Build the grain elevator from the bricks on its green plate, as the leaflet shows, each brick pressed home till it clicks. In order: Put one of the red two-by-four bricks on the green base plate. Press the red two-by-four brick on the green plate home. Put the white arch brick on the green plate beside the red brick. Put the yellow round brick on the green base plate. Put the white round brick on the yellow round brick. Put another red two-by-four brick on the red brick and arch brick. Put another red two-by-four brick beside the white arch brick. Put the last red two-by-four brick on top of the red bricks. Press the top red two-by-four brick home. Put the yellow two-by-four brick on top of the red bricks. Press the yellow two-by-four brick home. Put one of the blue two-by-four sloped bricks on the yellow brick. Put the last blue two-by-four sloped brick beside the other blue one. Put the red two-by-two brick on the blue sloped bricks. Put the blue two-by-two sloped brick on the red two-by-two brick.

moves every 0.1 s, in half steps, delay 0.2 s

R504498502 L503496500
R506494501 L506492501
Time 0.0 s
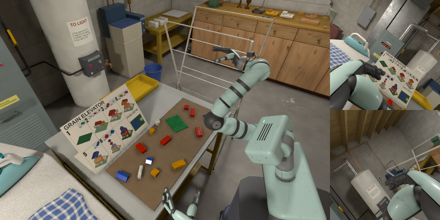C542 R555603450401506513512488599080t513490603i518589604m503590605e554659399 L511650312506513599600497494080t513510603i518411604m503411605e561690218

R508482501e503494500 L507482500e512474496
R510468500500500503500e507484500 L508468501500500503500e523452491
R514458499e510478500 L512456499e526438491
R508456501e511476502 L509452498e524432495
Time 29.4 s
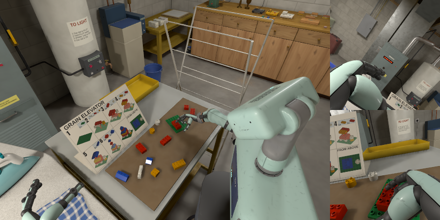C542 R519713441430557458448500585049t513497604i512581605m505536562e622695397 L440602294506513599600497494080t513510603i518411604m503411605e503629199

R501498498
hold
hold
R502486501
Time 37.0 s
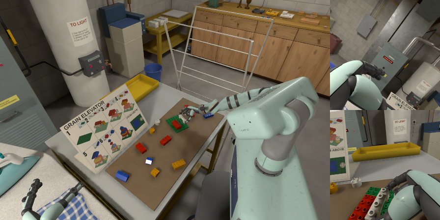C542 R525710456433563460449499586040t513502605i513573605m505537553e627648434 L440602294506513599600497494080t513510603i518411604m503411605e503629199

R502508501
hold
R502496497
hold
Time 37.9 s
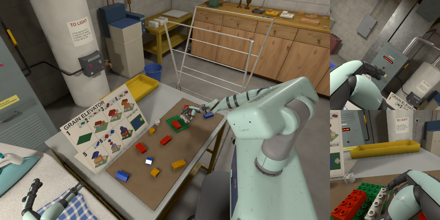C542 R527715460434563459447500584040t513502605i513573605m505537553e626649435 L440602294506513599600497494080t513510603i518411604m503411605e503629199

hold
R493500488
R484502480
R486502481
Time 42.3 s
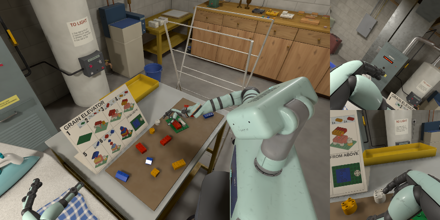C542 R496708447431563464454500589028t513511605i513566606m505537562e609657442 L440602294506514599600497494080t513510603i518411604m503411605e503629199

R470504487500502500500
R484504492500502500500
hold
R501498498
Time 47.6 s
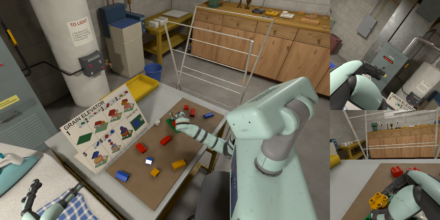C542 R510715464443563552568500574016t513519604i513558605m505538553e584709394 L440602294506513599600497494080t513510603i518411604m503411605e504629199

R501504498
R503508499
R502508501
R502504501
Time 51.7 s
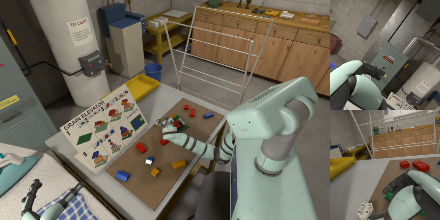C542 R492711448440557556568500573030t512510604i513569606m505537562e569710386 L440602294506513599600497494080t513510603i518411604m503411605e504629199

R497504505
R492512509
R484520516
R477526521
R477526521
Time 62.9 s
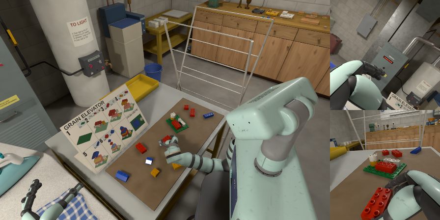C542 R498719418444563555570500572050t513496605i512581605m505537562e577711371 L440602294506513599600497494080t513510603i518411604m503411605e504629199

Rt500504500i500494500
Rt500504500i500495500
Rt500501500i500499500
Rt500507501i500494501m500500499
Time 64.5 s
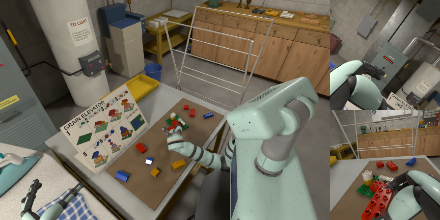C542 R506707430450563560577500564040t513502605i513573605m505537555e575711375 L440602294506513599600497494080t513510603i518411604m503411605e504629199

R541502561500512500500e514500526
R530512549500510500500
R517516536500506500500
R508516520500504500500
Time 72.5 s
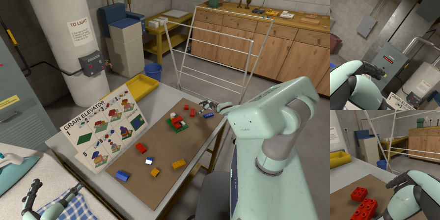C542 R553710477423563514517500598055t513493604i512585605m505536562e642666409 L440602294506513599600497494080t513510603i518411604m503411605e503629199

R487512498
R474522499500498500500
R467530499
R468528501
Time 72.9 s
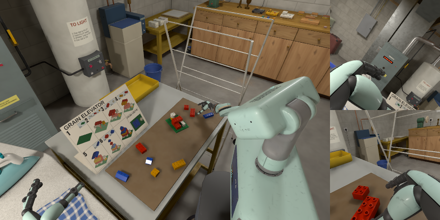C542 R550713477423563514517500599055t513493604i512585605m505536562e641668409 L440602294506513599600498494080t513510603i518411604m503411605e503629199

R474522502t500503500i500497500
R484512502t500505500i500495500
R490506501t500505500i500495500
Rt500504500i500495500
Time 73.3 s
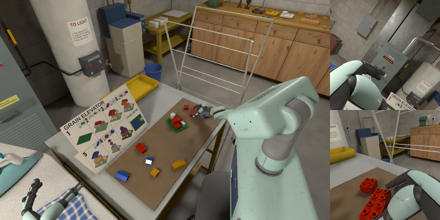C542 R544719478423563513516500599052t513495605i513583605m505536562e635676410 L440602294506513599600497494080t513510603i518411604m503411605e503629199

Rt500504500i500494500
Rt500505500
Ri500495500
Rt500504500i500495500
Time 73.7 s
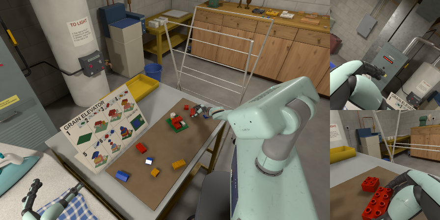C542 R542720478423563513516500599043t513500605i513577605m505536562e633677411 L440602294506513599600497494080t513510603i518411604m503411605e503629199

Ri500495500
R503494499t500509500i501490500m500500498
R501484498t500514500i501486500m500500497e505484511
R499468497500504500500e508484510
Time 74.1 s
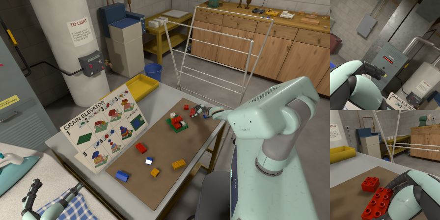C542 R543720478423563513516500599041t513501604i512574605m505536562e633677411 L440602294506513599600497494080t513510603i518411604m503411605e503629199

R493448486500518500500t501516500i501484500m500500497
R485434468500534500500i501485499m500500497
R471438442500542500500
R461454421500546500500m500500497e414608445
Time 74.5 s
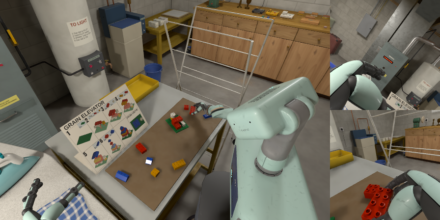C542 R541711476425563520526500597040t513502604i513573605m505536559e634677411 L440602294506513599600498494080t513510603i518411604m503411605e503629199

R455470412500550500500e380614432
R452482410500550500500e352608408
R449496411500548500500m500500498
R448510415500544500500
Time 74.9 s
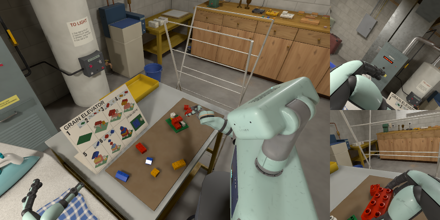C542 R533703460437563546559500581040t513502605i513573605m505536555e617698399 L440602294506513599600498494080t513510603i518411604m503411605e503629199

R455522434500538500500
R466530458500530500500
R482528481500518500500m500501499e461504476
R493520496500508500500e486502496
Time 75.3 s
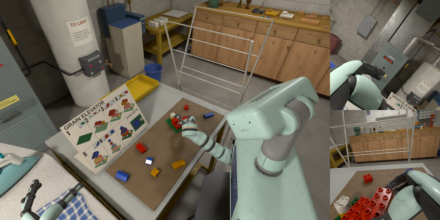C542 R524706444454563563581500559040t513502605i513573605m505536554e588711378 L440602294506513599600497494080t513510603i518411604m503411605e504629199

R499510502499504502500
hold
hold
R497500512
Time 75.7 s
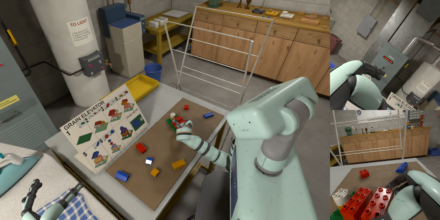C542 R522710443459563566585500553040t513502605i513573605m505537553e583711375 L440602294506513599600498494080t513510603i518411604m503411605e504629199

R490502522
R490504522
R494504516
R499504509
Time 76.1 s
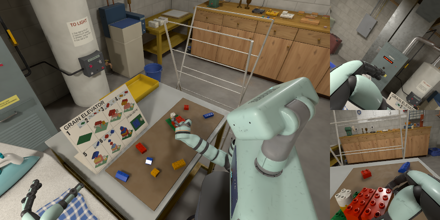C542 R520710446459563566585500553040t513502605i513573605m505537553e581711376 L440602294506513599600497494080t513510603i518411604m503411605e504629199

R499504504
R501504503
R502506501
R502506501
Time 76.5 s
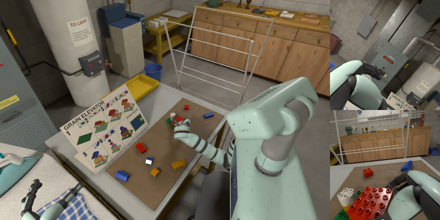C542 R519712447459563566585500553040t513502605i513573605m505537553e580711378 L440602294506513599600497494080t513510603i518411604m503411605e504629199

R502508501
hold
hold
hold
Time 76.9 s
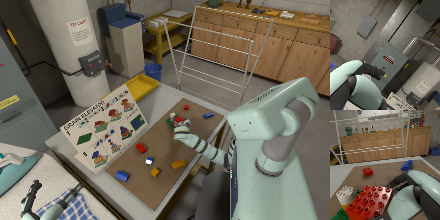C542 R519713447459563566585500553040t515502605i514573605m505537553e581711378 L440602293506513599600497494080t513510603i518411604m503411605e504629199

R502502504
R504500505
R505500503t498516499
hold
R505502503
R505504503
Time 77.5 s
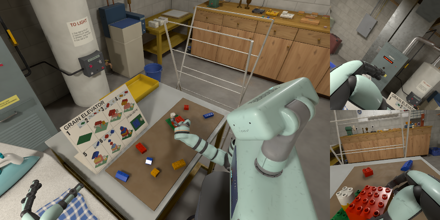C542 R519713447458563566585500553040t515502605i514573605m505537553e581711378 L440602293506513599600497494080t513510603i518411604m503411605e503629199

hold
R502502501
hold
hold
Rt497516500
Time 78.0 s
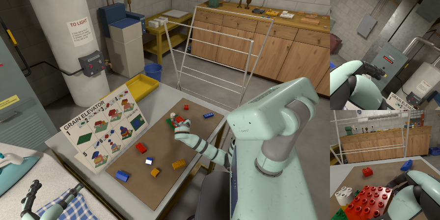C542 R520713447458563566585500553040t515502604i513573605m505537553e581711378 L440602293506513599600497494080t513510603i518411604m503411605e504629199

hold
Rt497521499i500482498
R502506501t499534495i502470494m500500501
R502510501t500544490i503461489
R503516502i504460489m500501500e507500507
R502522504t499544489i504459488
R502526504
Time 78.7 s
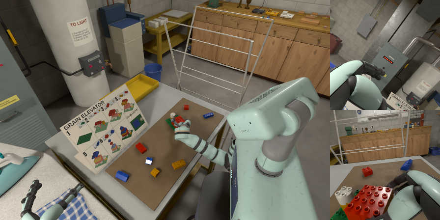C542 R520714447458562566585500553039t515503604i511572605m505537554e581711378 L440602293506513599600497494080t513510603i518411604m503411605e504629199

R502528504t500544489
R501524506
hold
R501512506
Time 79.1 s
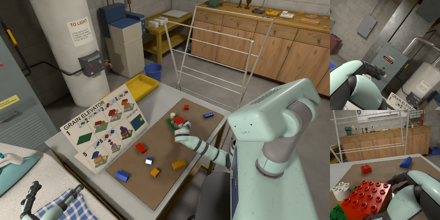C542 R520717447458562566585500553039t519503604i518572605m505538553e583711378 L440602293506513599600497494080t513510603i518411604m503411605e503629199

R502512504t498534495i498468493
R501508506t499512500i498489500
R499502509t499500500i500501500
R500498507t499499500i500501500
R501490506t500498500i501502500
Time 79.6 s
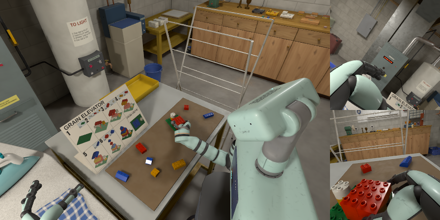C542 R520717447459562566585500553040t519503604i518573606m505538553e583711378 L440602293506513599600497494080t513510603i518411604m503411605e503629199

R502480504t500498500
R503474499t500496500i500505500m500500501
R503482499t497495500i497507500m500499504
R503492499t496497500i496506500m500500505
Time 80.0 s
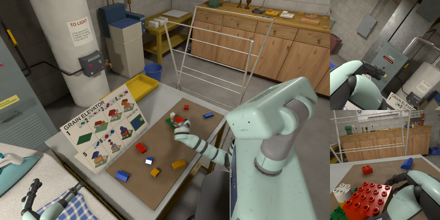C542 R520715448459563566585500553045t518499604i519575606m505538553e582712378 L440602294506513599600497494080t513510603i518411604m503411605e503629199

Rt495499500i495503500m500500505
Rt497501500m500500505
Rt498501500m500499504
Rt499501500i499499500m500499503
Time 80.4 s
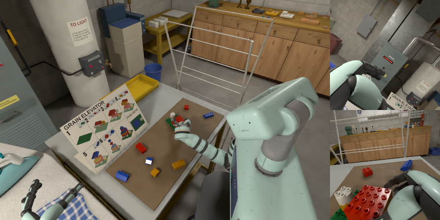C542 R520713448459563566585500553052t514496604i515582606m505538558e581712378 L440602294506513599600497494080t513510603i518411604m503411605e504629199

R502492501
R502480501e496498507
R495470497500492500500e499498512
R487462491500478500500e511500517
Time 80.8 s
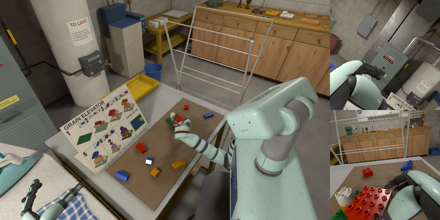C542 R520712448459563566585500553049t513497604i513581606m505537562e581712378 L440602294506513599600497494080t513510603i518411604m503411605e504629199

R474466481501464503500t500497500i500504499e527498525
R463480473501454503500e540494537
R455492470502448501500
R452498468502446501500
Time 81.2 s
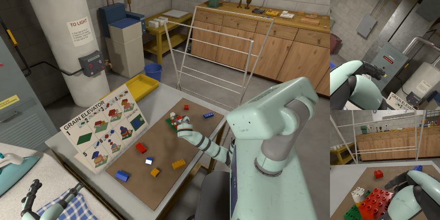C542 R514705444445562556572501569051t513495604i513583605m505537562e584711381 L440602294506513599600497494080t513510603i518411604m503411605e504629199

R450500467501444503500e544482560
R449502468501444503500e541476573
R451504469501444503500e534470575
R451506469499444504500e527464578
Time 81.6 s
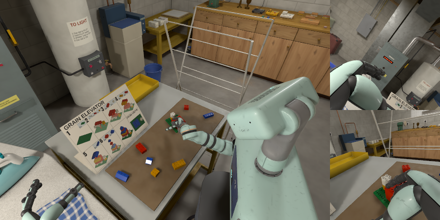C542 R504705437429561534543500590054t513494604i513585605m505537562e593708392 L440602294506513599600497494080t513510603i518411604m503411605e504629199

R449506468498444503500e518460582
R449504468499444502500e505454583
R449504468499444502500e495450583
R448506470498444503500e486446582
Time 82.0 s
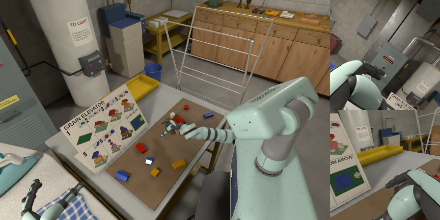C542 R491707427420560498497500600054t513494604i513585605m505537562e598701409 L440602294506513599600497494080t513510603i518411604m503411605e504629199

R446508469498446503500e474442579
R448508470498446503500
R455506474499452502500
R464506478499460502500
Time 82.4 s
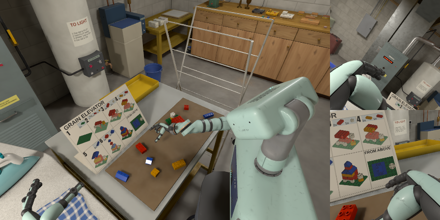C542 R479709419427559465457500590054t513494604i513585605m505537562e594690426 L440602294506513599600497494080t513510603i518411604m503411605e504629199

R474504485499470502500
R484502492499482502500
R493500496499490502500
hold
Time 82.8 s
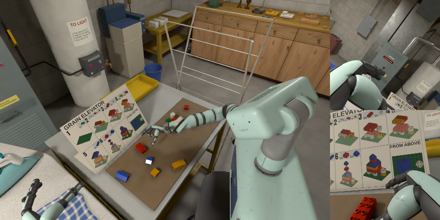C542 R471711414438558446434500575054t513494604i513585605m505537562e586680437 L440602294506513599600497494080t513510603i518411604m503411605e504629199

hold
R496504495
R491512489
R482520483500502500500
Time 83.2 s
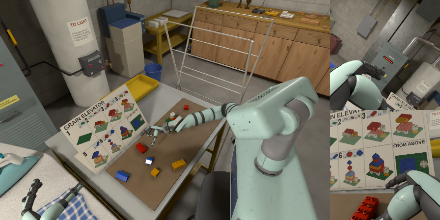C542 R471711413440557444432500574054t513494604i513585605m505537562e585678438 L440602294506513599600498494080t513510603i518411604m503411605e504629199

R477526477
R478524476
R482518481t500504500i500494501
R487512487t500506500i500492501
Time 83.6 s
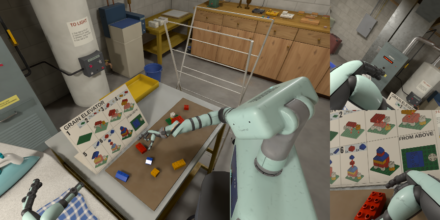C542 R466717409439557445433500574054t513494604i513585605m505537562e581684434 L440602294506513599600497494080t513510603i518411604m503411605e504629199

R493506493
Rt499505500i499495500
Rt499505500i499496500
R503496499t500505500i500496500
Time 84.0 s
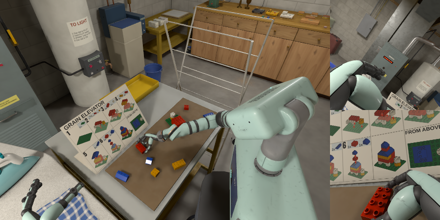C542 R463720407439557445433500574045t513499604i513578606m505537562e577688430 L440602294506513599600497494080t513510603i518411604m503411605e504629199

Rt500502500i500496500
Rt500504500
Rt500510500i500491500m500500498
R502494501t501515500i501487500m500500497
R502484501
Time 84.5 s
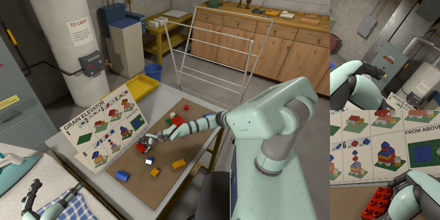C542 R463720406439557445433500574041t513502604i513575605m505537562e577688430 L440602294506513599600497494080t513510603i518411604m503411605e504629199

R505470503t501515500i501485500m500500497
R522454514500502500500m500500497e514470526
R540446529500504500500
R560454547500506500500m500500497
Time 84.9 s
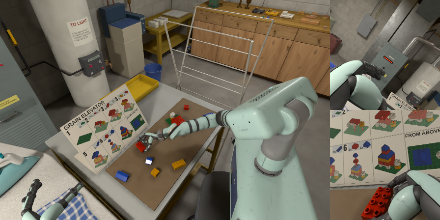C542 R464717407439557445433500574039t513504604i513575605m505537559e578687432 L440602294506513599600497494080t513510603i518411604m503411605e504629199

R574466559500506500500
R579474565500506500500
R579480565500508500500m500500498
R579484565499508502500
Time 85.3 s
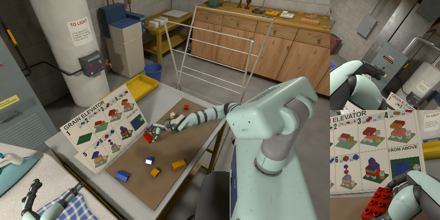C542 R476707417437558448436500577039t513503605i513574606m505537555e590676439 L440602294506513599600497494080t513510603i518411604m503411605e504629199

R579486565499506502500
R581486566500506500500
R581488566500508500500
R581492566502508501500
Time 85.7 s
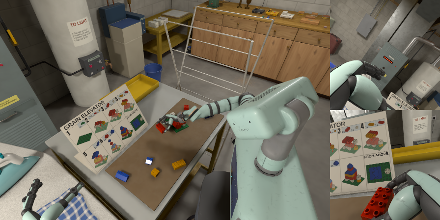C542 R493703431434557451440501580039t513503605i513574606m505537554e608663440 L440602294506513599600498494080t513510603i518411604m503411605e504629199

R576496563502506501500
R563502554500506500500m500501499
R550508540500506500500
R529514524
